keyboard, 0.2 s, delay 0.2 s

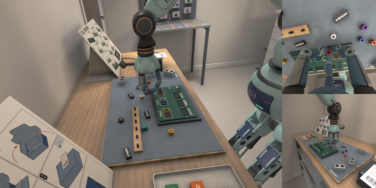R -2 354 598, 0 100 0, 58 0 81, 9, tips 0 -13 145, 11 6 145, -11 6 145. Base. Camera 417, -5 52 85, 100 9 0

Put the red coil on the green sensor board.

> d20 f1 s39 x9
